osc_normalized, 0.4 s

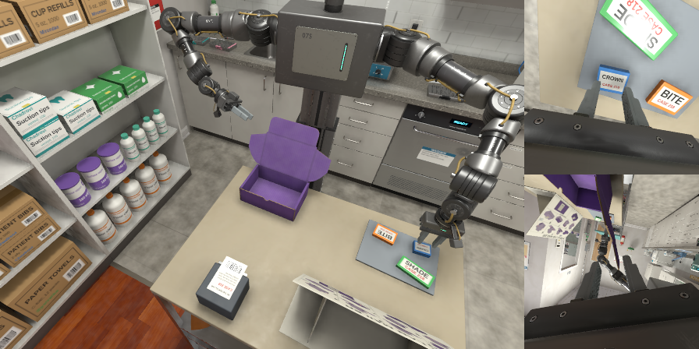R 285 -238 240, 26 92 -31, -90 10 -43, 35. L 510 505 65, 0 0 -100, -2 -100 0, 35. Base. Camera 1163 140 895, -65 -23 -72, -34 94 1

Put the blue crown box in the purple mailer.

[0.000, 0.000, 0.000, 0.000, 0.000, 0.000, 0.36, 0.004, -0.006, -0.187, 0.000, 0.000, 0.000, -0.29, 0.000, 0.000, 0.000]
